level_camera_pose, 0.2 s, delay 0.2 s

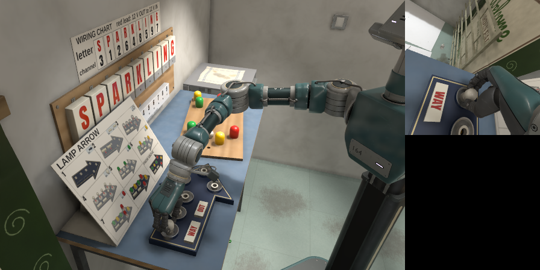R -75 698 584, 0 100 0, -56 0 -83, 19, tips 15 31 123, 24 65 125, 6 66 125, -10 40 61, -21 40 55. Base. Camera 758, 2 55 83, 100 -3 0
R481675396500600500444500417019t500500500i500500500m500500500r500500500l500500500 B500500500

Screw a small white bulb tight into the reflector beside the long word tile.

R481674396500600499404500472005t502515495i499491498m500490497r500501496l500501497
